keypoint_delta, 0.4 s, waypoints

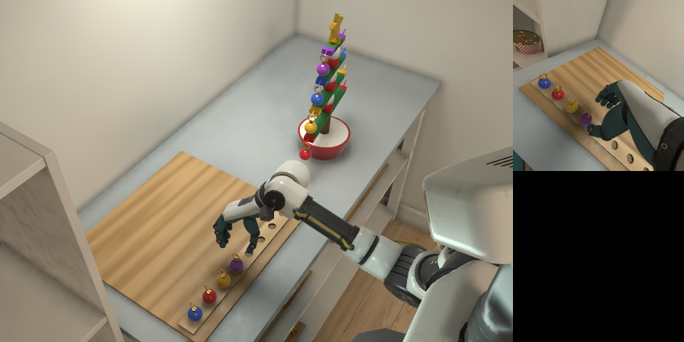R -50 977 747, -8 97 -24, -95 0 32, 48, tips 15 15 124, 21 78 125, 4 78 125, -12 79 122, -28 81 109. Base. Camera 1074, 0 70 71, 100 0 0

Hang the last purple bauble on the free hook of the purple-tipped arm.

R499562491494499500503498498t500500500i500500500m500500500r500500500l500500500 B500500500
